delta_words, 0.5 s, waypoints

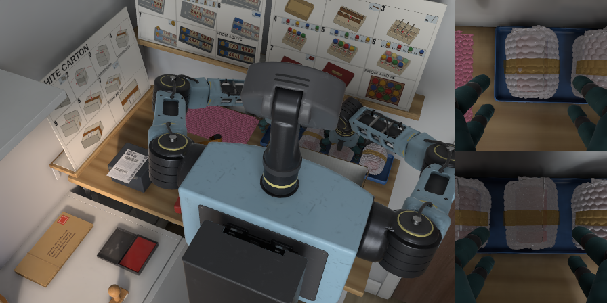R 342 1051 978, 13 94 31, 92 0 -40, 86, tips 19 -51 131, 19 51 131, -19 51 131, -19 -51 131. L 160 1051 1062, 13 94 31, 92 0 -40, 86, tips 19 51 131, 19 -51 131, -19 -51 131, -19 51 131. Base. Camera 1993, -1 74 68, 100 1 0

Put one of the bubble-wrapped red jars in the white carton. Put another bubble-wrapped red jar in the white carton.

R right 10 down 36 away 18 ccw 2 close 1t500500500i500500500m500500500r500500500 L right 8 down 36 away 18 ccw 1t500500501i500500500m500500500r500500500 B500500500
